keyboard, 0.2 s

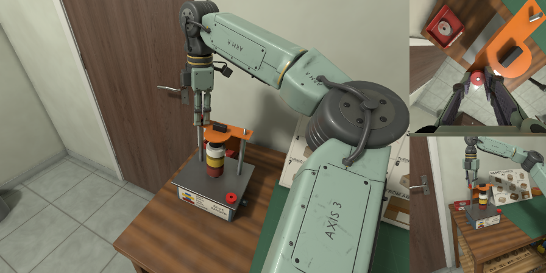R -12 285 505, 0 100 0, 23 0 -97, 27. Base. Head 22 35. Camera 544, 0 58 82, 100 0 0

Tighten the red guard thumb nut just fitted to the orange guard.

> r1 s1 e25 x3
